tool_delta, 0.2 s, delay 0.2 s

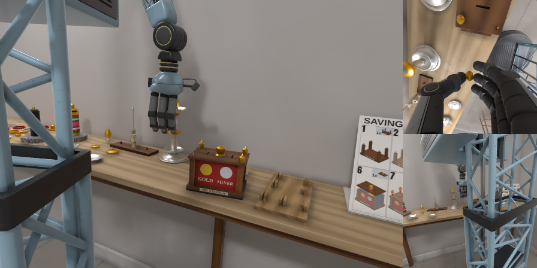R -109 173 827, -3 100 3, -15 2 -99, 14, tips 0 -20 176, 30 15 178, 0 18 179, -30 15 178. Base. Camera 363, 1 23 97, 100 -6 0

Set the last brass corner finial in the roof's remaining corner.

R582546506487493472496t500502499i500500500m500498499r500500500 B500500500
